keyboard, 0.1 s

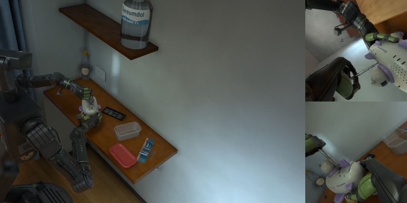R -222 1190 1301, -30 20 93, 95 1 31, 73, tips 15 3 125, 20 93 125, 3 90 125, -12 85 121, -28 104 102. L -209 1043 1313, 88 20 42, -41 -11 91, 0, tips 17 -40 105, 19 -56 107, 7 -45 62, -10 -43 56, -22 -41 50. Base. Camera 1271, 9 62 78, 99 -14 0

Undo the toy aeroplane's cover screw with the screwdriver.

R> x15 L> d1 w2 q7
